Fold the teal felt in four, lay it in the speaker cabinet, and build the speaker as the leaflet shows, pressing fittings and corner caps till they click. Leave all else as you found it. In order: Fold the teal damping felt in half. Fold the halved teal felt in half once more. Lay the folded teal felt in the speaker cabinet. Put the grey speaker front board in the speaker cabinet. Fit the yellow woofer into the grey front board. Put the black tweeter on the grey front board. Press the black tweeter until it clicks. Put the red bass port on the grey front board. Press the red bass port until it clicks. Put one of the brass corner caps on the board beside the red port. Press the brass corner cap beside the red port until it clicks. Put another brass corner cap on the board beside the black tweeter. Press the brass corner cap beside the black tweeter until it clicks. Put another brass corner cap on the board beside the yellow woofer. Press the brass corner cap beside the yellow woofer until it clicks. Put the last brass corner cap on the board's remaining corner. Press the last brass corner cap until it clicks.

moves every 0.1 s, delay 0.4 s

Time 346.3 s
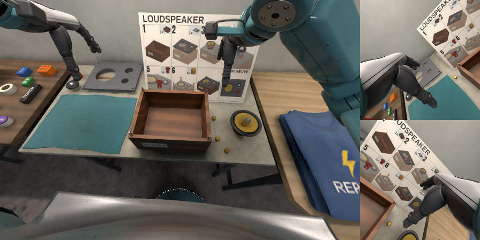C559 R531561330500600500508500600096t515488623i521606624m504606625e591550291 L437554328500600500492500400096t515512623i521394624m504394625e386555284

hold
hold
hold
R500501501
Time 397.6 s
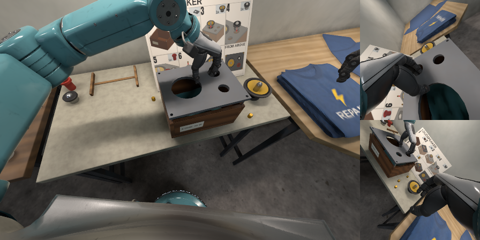C559 R598551303500600500443500582042t515518624i521575625m504575625e635533223 L519571332504600494415500448036t515479624i520429625m504427625e428541308

L501505502
L501505501
L500505500
L500505499
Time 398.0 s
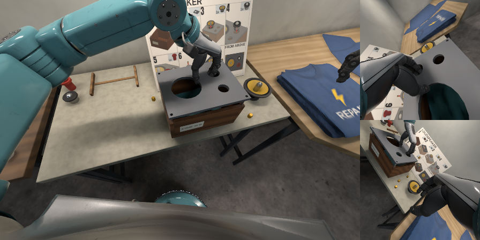C559 R598551303500600500443500582042t515518624i521575625m504575625e635533223 L519572333502600494414499448036t515479624i520429625m504427625e428541308

L500506500
L500505500
L500505500
L500505500
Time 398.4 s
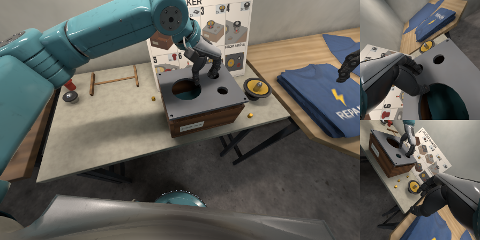C559 R598551303500600500443500582042t515518624i521575625m504575625e635533223 L519574333502600495414499449036t515479624i520429625m504427625e428542308

L500505500
L500505500
L500504500
hold
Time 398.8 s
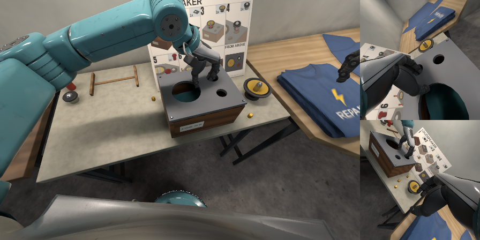C559 R598551303500600500443500582042t515518624i521575625m504575625e635533223 L519577333502600495414499449036t515479624i520429625m504427625e428543308

hold
R495507510500499500500t500499500i500501500m500501500 Lt500483496i500510498m500506498
R490514520500497500500 Lt500498500i500501500m500501500
R484521531500496500500 Lt500501500i500499500m500499500
R480526538500495500500 L500502500t500501500i500498500m500498500
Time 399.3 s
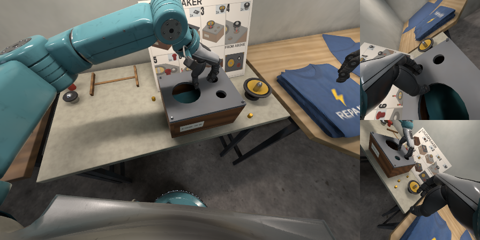C559 R598551303500600500443500582042t515518624i521575625m504575625e635533223 L520578333502600495414499449036t515479624i520429625m504427625e428544308

R478528541500495500500 L499501500t500501500i500498500m500498500
R478529542500495500500 Lt500502500i500498500m500497500
R478529542501494500500 L500498500t500508500i500492500m500492500
R477529542501494500500 L500497500t500507500i501492500m500491500
